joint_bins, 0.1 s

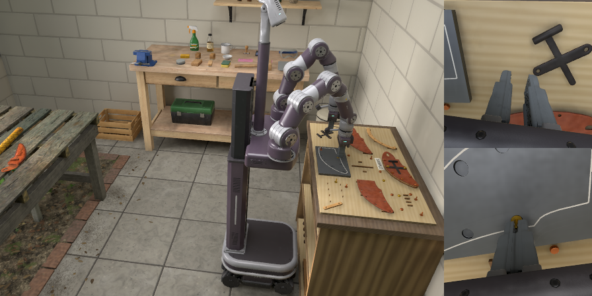R joints -37 28 25 94 0 32 37, 378 52 44, 0 0 -100, 0 100 0, 3. L joints 11 13 18 127 0 23 -21, 337 242 88, 0 0 -100, 17 98 0, 20. Torso joints 691. Base. Camera -7 -1654 1097, -12 84 -53, 99 15 1

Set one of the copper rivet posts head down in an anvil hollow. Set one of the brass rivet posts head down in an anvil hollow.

128 128 128 128 128 128 128 55 128 128 128 128 128 128 128 53 128 128 128 128
